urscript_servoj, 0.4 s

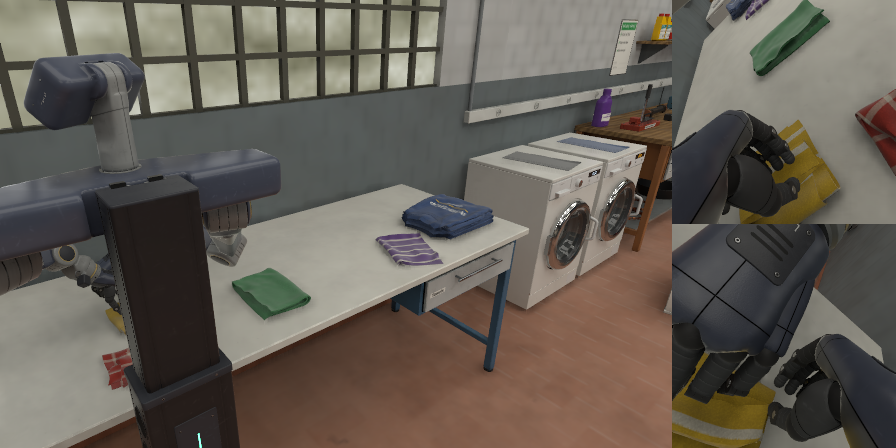R joints 18 50 -56 63 72 -77 -63, 525 -21 871, 0 0 -100, 0 100 0, 16, tips 15 33 124, 21 64 125, 4 64 125, -13 62 122, -28 64 109. L joints 29 71 -106 88 97 -40 -41, 419 -28 870, 0 -6 -100, 0 100 -6, 15, tips 15 -33 124, 21 -63 125, 4 -64 125, -12 -62 122, -28 -64 109. Torso joints 619. Base. Camera -818 187 1611, 72 -57 -40, -62 -79 0
servoj([0.3125, 0.8669, -0.9732, 1.1018, 1.2520, -1.3402, -1.0927]) # right
rq_move(212) # right
set_thumb([0.015, 0.033, 0.124]) # right
set_index([0.021, 0.064, 0.125]) # right
set_middle([0.004, 0.064, 0.125]) # right
set_ring([-0.013, 0.062, 0.122]) # right
set_little([-0.028, 0.064, 0.109]) # right
servoj([0.5091, 1.2429, -1.8511, 1.5324, 1.6973, -0.6944, -0.7198]) # left
rq_move(214) # left
set_thumb([0.015, -0.033, 0.124]) # left
set_index([0.021, -0.063, 0.125]) # left
set_middle([0.004, -0.064, 0.125]) # left
set_ring([-0.012, -0.062, 0.122]) # left
set_little([-0.028, -0.064, 0.109]) # left
set_torso([0.619])
set_base([0.000, 0.000, 0.0000])

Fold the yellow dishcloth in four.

servoj([0.2821, 0.8459, -1.0106, 1.0686, 1.2296, -1.2781, -1.0935]) # right
rq_move(233) # right
set_thumb([0.015, 0.036, 0.125]) # right
set_index([0.021, 0.060, 0.125]) # right
set_middle([0.004, 0.057, 0.126]) # right
set_ring([-0.013, 0.058, 0.122]) # right
set_little([-0.028, 0.060, 0.109]) # right
servoj([0.5450, 1.1597, -1.8613, 1.4800, 1.7110, -0.6805, -0.8397]) # left
rq_move(241) # left
set_thumb([0.015, -0.039, 0.123]) # left
set_index([0.021, -0.057, 0.125]) # left
set_middle([0.004, -0.059, 0.125]) # left
set_ring([-0.012, -0.058, 0.122]) # left
set_little([-0.028, -0.060, 0.109]) # left
